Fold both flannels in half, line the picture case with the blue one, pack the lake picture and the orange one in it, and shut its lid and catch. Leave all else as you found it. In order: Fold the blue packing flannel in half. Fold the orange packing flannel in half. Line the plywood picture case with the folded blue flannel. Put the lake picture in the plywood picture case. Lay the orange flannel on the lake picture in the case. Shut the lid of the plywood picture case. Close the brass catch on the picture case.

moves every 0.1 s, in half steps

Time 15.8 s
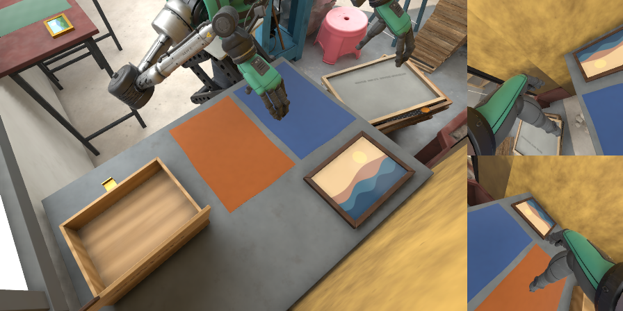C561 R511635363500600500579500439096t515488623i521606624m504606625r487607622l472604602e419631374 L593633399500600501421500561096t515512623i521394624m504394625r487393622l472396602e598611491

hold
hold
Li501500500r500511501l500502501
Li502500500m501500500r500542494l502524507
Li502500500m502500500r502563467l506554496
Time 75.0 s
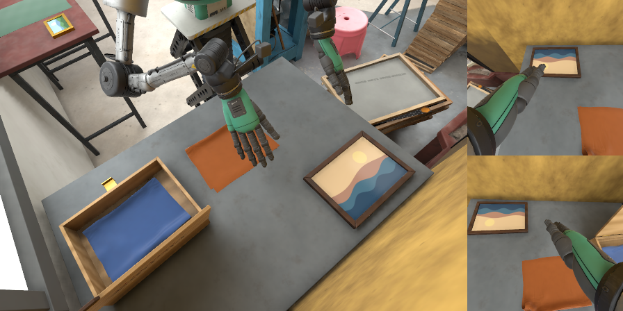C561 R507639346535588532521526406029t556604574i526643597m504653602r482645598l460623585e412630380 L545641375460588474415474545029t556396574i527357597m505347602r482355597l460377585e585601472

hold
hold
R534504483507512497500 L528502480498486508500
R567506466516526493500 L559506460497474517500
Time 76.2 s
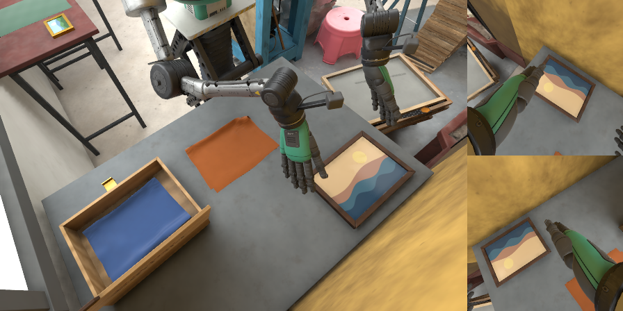C561 R545643327563571532482554418029t556604574i526643597m504653602r482645598l460623585e452626376 L575644350454571447415447502029t556396574i527357597m505347602r482355597l460377585e579603461

R577510460515532490500e554442472 L564508452494468518500
R574510458515532490500e561442483 L563510454496468519500
R561518464514528492500e564452499 L554518460497472517500
R549530473510522494500 L542528469497478512500
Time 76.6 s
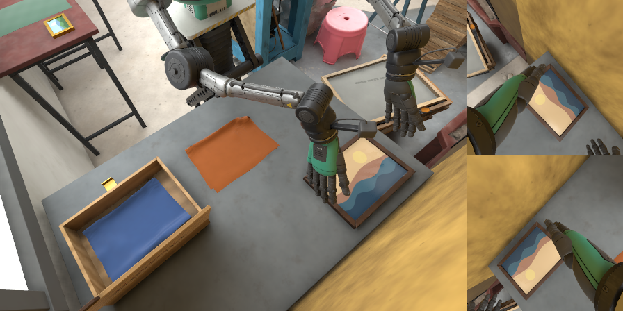C561 R561645318573563526469565431029t556604574i526643597m504653602r482645598l460623585e465614373 L589647340457563435425435486029t556396574i527357597m505347602r482355597l460377585e574602451

R525544485505514496500 L524542484497488505500
R508550495 L508550495
R499534497 L500534500
R498512499
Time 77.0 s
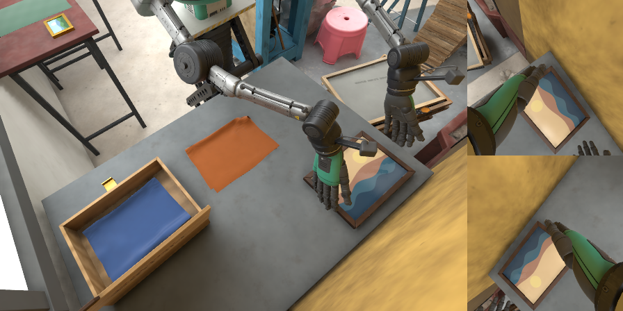C561 R565654316576561523466567434029t556604574i526643597m504653602r482645598l460623585e469612374 L592656337459561432428433483029t556396574i527357597m505347602r482355597l460377585e570603447

hold
hold
R502514504 L500516500
R503530507 L499530502
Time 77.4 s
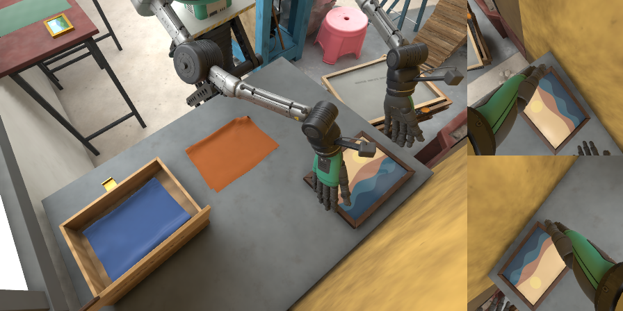C561 R565656316576561523466567434029t556604574i526643597m504653602r482645598l460623585e470612375 L592657337459561432428433483029t556396574i527357597m505347602r482355597l460377585e569604447

R505536508 L499536502
R509532508 L498532499
R517518515501498498500 L485518491499502502500
R523504523502498497500 L474504482498502503500
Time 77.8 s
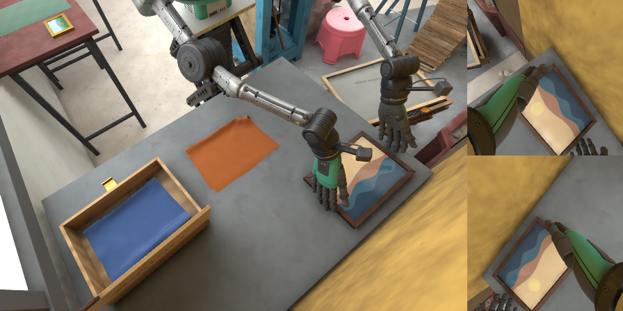C561 R567662318576561523466567434029t556604574i526643597m504653602r482645598l460623585e472613377 L591664337459561432428433483029t556396574i527357597m505347602r482355597l460377585e567606446

R529496526503498495500 L468496479497502505500
R530496527505498496500m501500500 L467496478495502504500
R528496524m500497503 L472496481495502504500r500503503l499501501
Rm501495506r500496505 Lm500504505r500504505l499502503
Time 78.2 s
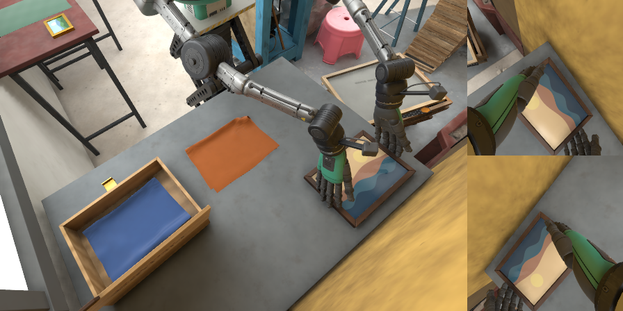C561 R571662322575561525467568434032t556604574i526643597m504659595r482651589l460627580e474611378 L587664334458561433428432484032t556396574i527357597m504341595r482349589l461373580e564606443

Rr500494508l500495506 Lm500504506r500506508
Rm501495507r500493509l500494507 Lm500505507r500507510l499505506
Rm501494508r500492510l500494508 Lm500508510r500508511l499506507
R516484512m501493509r501491511l500493509 L479486488m500511513r500509512l499506508
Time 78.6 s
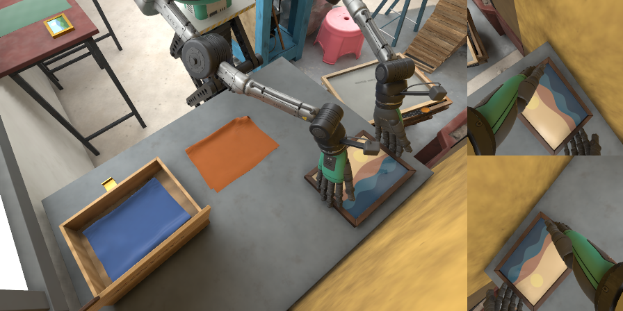C561 R571662322575561525467567434032t556604574i526643597m504659595r482651589l460627580e474611378 L587664334458561433428433484032t556396574i527357597m504341595r482349589l460373580e564605443

R518468513m501492510r501490512 L480470486r500509512l499506507
R518450513m501491510r501490512l501492509 L480450486r501510512l499507508
R514438515m502490511r501489513l501491510 L478436487m501510511r501512514l499507507e518482506
R506436522m502490511r501489513 L467434492m501510511r501512514l499508508
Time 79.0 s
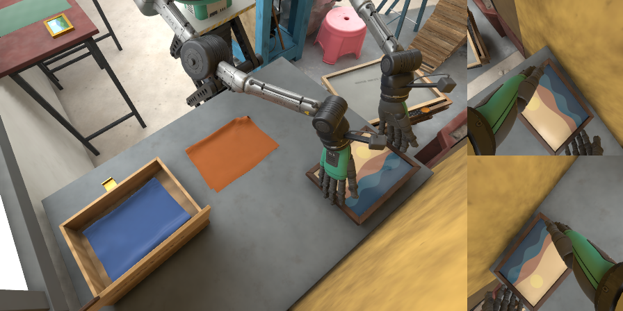C561 R571654321575562524466567434031t556604574i526643597m504657598r482649592l460625582e473611377 L588656334458562433427433484030t556396574i527357597m504344599r481351593l460376584e567603445

R493444531r501489513 L452442502r501512513l500508507
R474456540m501491511r501488514l501491510e449542495 L432458513m501509510r502513514l500506505
R456468550506500490500m501490511r501487515e422548486 L412470522495502509500m501509510r502513514l499505504
R445480560m501489512r501485516l501491510e412546487 L399478528m501509510r502513513l499504503
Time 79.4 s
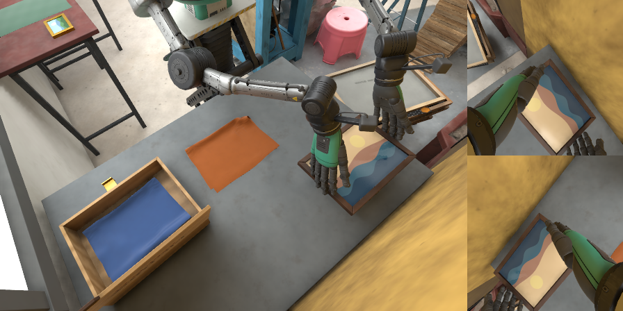C561 R561646326575562523465566434030t556604574i526643597m504655600r482648594l460624584e462618374 L580648340459563434427434483029t556396574i527357597m504346601r482354596l460378586e574604452

R442484566m501489511r501484516e417546499 L394482530l499503502
R441484567m501489511 L395482531r502513513l499502501
R444486567l500492507 L395484531491504511500m501509509l499501500
R445484565l500493507e428530515 L395484531r502514514l499501499
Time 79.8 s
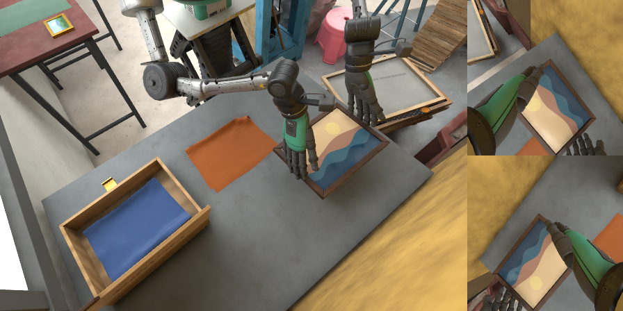C561 R546644334575563523465566434029t556604574i526643597m504654602r482646596l460623585e444626374 L565645348460563434426435483029t556396574i527357597m504346601r482354596l460377586e577608460

R443484564l501492507e424520510 L395486531m501509509l498500498
R442486566r502485514l501491508e425518516 L395484531m501510510l498500498
R440488565508498491500e429520521 L394486532l498500498
R441486563r502484514l501491509e429518525 L394486532m501511511l498499496
